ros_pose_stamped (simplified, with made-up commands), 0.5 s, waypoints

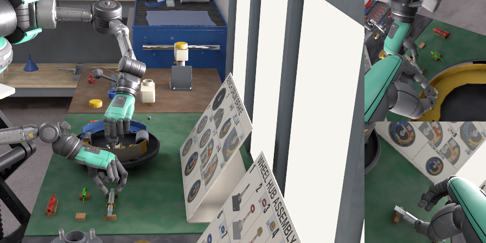R 603 -113 49, 27 5 -96, 83 48 26, 22, tips 15 29 124, 24 65 125, 6 66 125, -10 40 66, -22 39 60. L 524 27 108, -1 -3 -100, -18 98 -3, 6, tips 16 -33 124, 15 -62 125, 7 -45 62, -10 -43 56, -22 -42 51. Base. Camera 1338 -1214 800, -40 83 -39, 90 44 2
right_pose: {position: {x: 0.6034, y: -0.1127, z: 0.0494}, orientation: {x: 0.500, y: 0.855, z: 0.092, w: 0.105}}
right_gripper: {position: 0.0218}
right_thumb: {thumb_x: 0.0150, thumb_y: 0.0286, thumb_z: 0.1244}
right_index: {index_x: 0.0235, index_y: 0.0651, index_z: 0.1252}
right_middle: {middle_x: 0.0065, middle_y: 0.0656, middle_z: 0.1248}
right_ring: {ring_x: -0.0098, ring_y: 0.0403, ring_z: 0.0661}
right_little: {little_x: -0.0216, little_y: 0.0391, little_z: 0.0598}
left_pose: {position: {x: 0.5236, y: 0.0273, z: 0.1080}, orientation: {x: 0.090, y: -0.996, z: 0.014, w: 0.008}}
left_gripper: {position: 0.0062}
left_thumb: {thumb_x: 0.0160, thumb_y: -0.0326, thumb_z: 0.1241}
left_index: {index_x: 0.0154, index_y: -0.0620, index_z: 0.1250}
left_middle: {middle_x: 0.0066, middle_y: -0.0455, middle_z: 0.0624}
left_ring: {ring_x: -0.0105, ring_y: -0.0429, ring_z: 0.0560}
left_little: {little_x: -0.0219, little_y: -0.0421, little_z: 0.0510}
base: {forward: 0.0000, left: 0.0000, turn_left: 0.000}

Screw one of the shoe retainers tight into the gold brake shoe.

right_pose: {position: {x: 0.6021, y: -0.1126, z: 0.0492}, orientation: {x: 0.500, y: 0.855, z: 0.092, w: 0.106}}
right_thumb: {thumb_x: 0.0150, thumb_y: 0.0283, thumb_z: 0.1248}
right_index: {index_x: 0.0238, index_y: 0.0654, index_z: 0.1257}
right_middle: {middle_x: 0.0065, middle_y: 0.0661, middle_z: 0.1251}
right_ring: {ring_x: -0.0097, ring_y: 0.0404, ring_z: 0.0651}
right_little: {little_x: -0.0210, little_y: 0.0392, little_z: 0.0604}
left_pose: {position: {x: 0.5218, y: 0.0264, z: 0.1080}, orientation: {x: -0.174, y: -0.985, z: 0.012, w: 0.008}}
left_gripper: {position: 0.0000}
left_thumb: {thumb_x: 0.0182, thumb_y: -0.0618, thumb_z: 0.1114}
left_index: {index_x: 0.0209, index_y: -0.0329, index_z: 0.1114}
left_ring: {ring_x: -0.0108, ring_y: -0.0432, ring_z: 0.0561}
left_little: {little_x: -0.0213, little_y: -0.0416, little_z: 0.0515}
base: {forward: 0.0000, left: 0.0001, turn_left: 0.000}
